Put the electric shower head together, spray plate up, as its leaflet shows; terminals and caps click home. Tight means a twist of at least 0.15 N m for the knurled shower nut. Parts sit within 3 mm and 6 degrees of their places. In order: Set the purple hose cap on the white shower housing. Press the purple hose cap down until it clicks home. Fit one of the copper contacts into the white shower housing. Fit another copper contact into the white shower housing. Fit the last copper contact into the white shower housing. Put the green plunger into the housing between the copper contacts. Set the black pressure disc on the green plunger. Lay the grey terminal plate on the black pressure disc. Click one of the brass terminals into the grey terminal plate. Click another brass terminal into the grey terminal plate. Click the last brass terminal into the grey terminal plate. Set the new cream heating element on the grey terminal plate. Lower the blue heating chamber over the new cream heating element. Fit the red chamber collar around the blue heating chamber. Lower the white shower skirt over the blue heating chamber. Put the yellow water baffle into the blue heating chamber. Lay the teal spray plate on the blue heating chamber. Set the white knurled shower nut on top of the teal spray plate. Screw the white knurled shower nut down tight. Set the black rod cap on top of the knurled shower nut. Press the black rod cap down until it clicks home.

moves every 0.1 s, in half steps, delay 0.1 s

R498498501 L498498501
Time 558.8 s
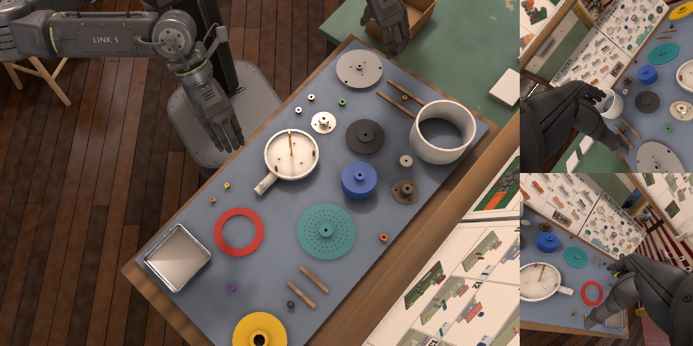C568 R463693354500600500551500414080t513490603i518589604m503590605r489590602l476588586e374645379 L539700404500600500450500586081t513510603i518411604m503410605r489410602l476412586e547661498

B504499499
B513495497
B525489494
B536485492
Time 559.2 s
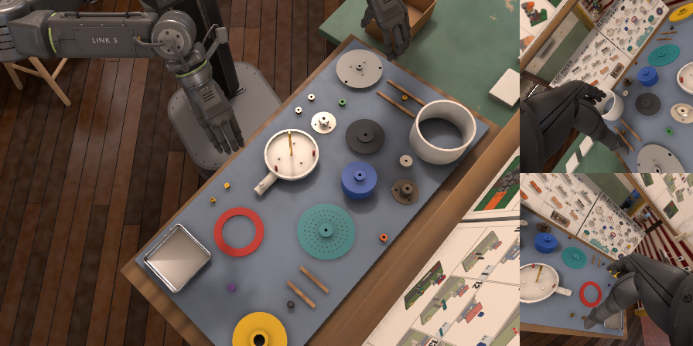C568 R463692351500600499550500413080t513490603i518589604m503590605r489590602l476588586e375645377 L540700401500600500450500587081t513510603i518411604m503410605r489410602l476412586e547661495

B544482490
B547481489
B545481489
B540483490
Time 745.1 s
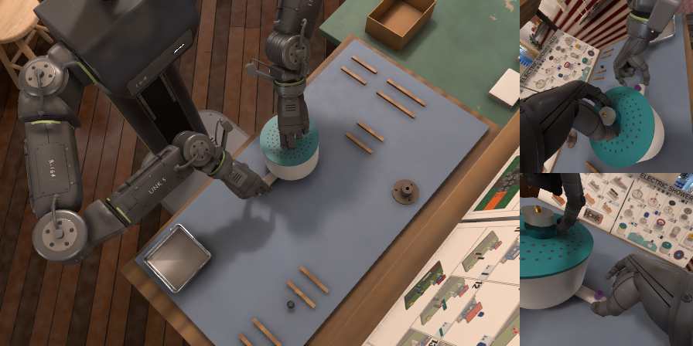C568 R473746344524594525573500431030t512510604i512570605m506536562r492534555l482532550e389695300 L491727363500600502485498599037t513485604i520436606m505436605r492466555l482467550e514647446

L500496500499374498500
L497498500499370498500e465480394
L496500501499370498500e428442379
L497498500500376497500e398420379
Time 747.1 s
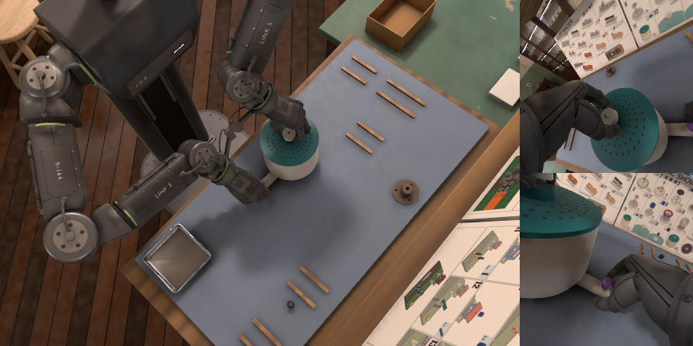C568 R473757344524594525573500431017t512519604i512560605m506536562r492534555l482532550e389700301 L492727363500600500404500530025t513484605i520447606m505446606r492466556l482467550e500636421

Rt500504500i500496500 L497498502498630501500t500484497i499508498m500505497r500500497l501500498e599594628
Rt500504500i500496500 L500498503498632501500t500485497m500508497e576592621
Rt500499500i500496500 L497498502497632500500t500485497i498509497m500509497l500500498e553578603
Rt501503499i501498499 L497498502497624500500r500500498l500500498e530554573
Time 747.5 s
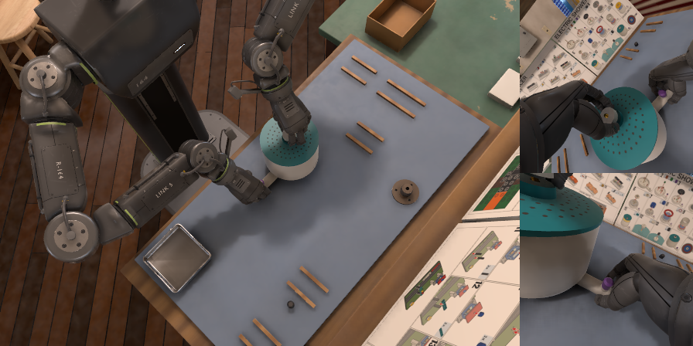C568 R473757344524594525573500431011t512522605i512556605m506536562r492534555l482532550e389700301 L491727363499600502461498592022t514480604i521447606m505445605r492466553l482467548e517652446

Rt501509498i501493498m500500499r500500499l500501499 L498498501496616501500r500500498e519546546
Rt502516496i502489497m500500497r500500497l501500498 L499498498497612502500r500500498l501500498e525572526
Rt501516495i502488496l501500498 L497498500497614502500
Ri502486496m500500497r500500498l501500498 L498498501498620504500r500500498l500500498
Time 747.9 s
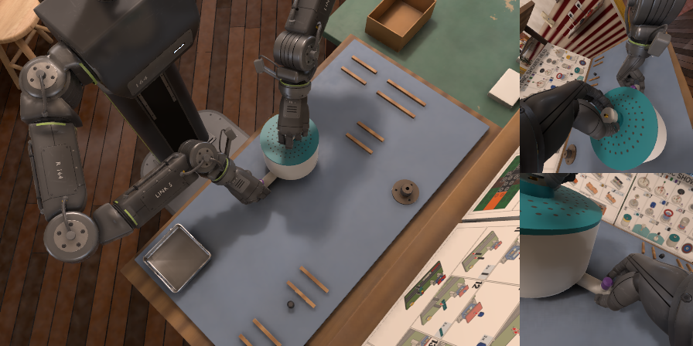C568 R473757344524594525573500431009t513524604i513555605m506536560r492534553l482533549e389700301 L491727363501600502530498595021t514481605i520447605m505446605r492466551l482467546e521663452

Rt501514496m500500497r500500498l501500498 L497498502498626504500
Rr500500498 L494498502498630504500
Rm500500497r500500498l500500498 L495498504500634503500t499485496r500499498l500499499e495540411
L495496504500628503500e485512401
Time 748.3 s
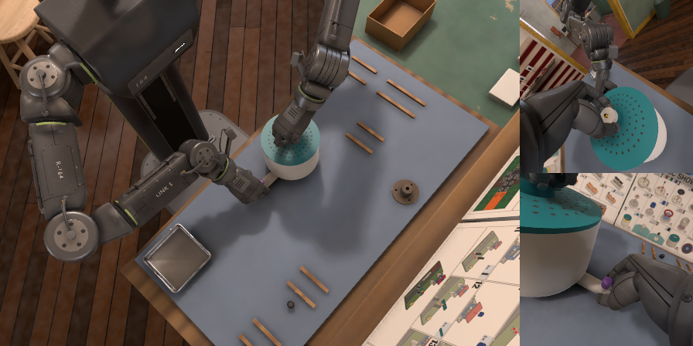C568 R473757344524594525573500431008t513524604i513555605m506536557r492534551l483533547e389700301 L491727363501600501581499558022t514481605i520447605m505446606r492466549l482467544e523673447

Rm500500497r500500498l500500498 L495496504501612504500e478484404
L494496502502586503500e475466424
L496496501501550502500
Rm500501499r500501499l500501499 L496496501
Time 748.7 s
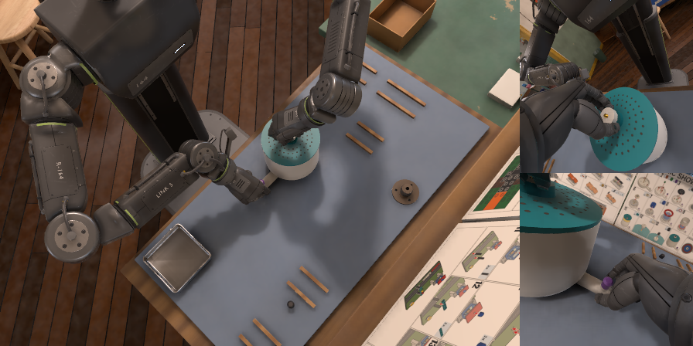C568 R473757344524594525573500431008t513524604i513554605m506536554r492534549l482533544e389700301 L491727363500600500600500494022t514481604i520447605m505446606r492466548l482466543e520672432

hold
L497496502
hold
Rr499501499l500501499 L498494501t499491498i500505499m500505498
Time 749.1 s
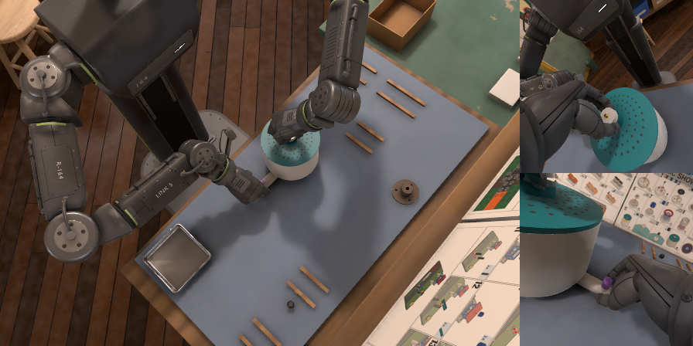C568 R473757344524594525573500431009t513524604i513554605m506537553r492534548l482534544e389700301 L491727363500600500599500484022t514481604i520447605m505446606r492466548l482466543e519670429

L500490500t500498500i500501500m500501500e496490495
L502488499500498500500t500501500i500499500m500499500e495486494
L503490500t500501500i499499500m500499500
L503492500500488500500t500502499i499498499m500499499
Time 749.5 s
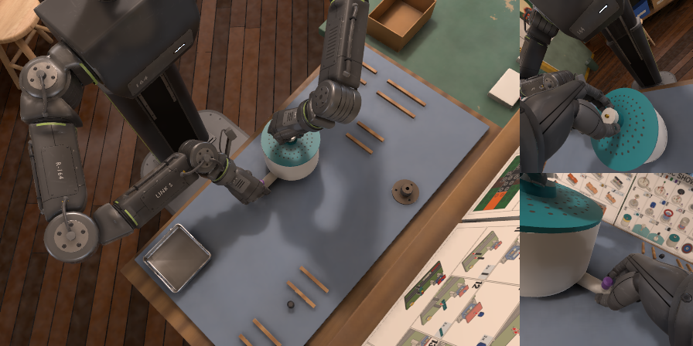C568 R473757344524594525573500431009t513524604i513555605m506537553r491535547l482535543e389700301 L491726363500600500599500485025t514482605i520445606m506444606r492466548l482466543e519668429

L501496502500466500500t500503499i500498499m500498499
L501498502500438500500t500506500i500491499m500492499r500500502l500500501e512492549
L500500503500406500500t499503500i500491499m500491499r500501503l501502502
L500500503500384500500t499500501i500494500m500495500l500501504e509470586
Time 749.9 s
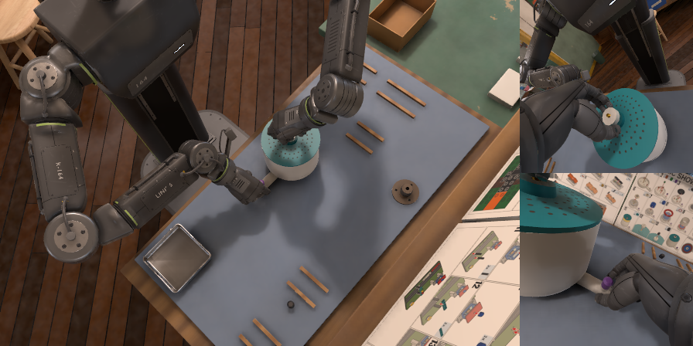C568 R473757344524594525573500431009t513524604i513555605m506537553r491535547l482535543e389700301 L492726363500600500600500502032t514486604i520441605m506441605r492466548l482466544e520668433

L498498501498372501500t499498500i500499500r500500505
L498496501498370501500m500501500r500500504l500500503
L497496502498374501500l501501502
L496498501498382501500r500500502l500500501
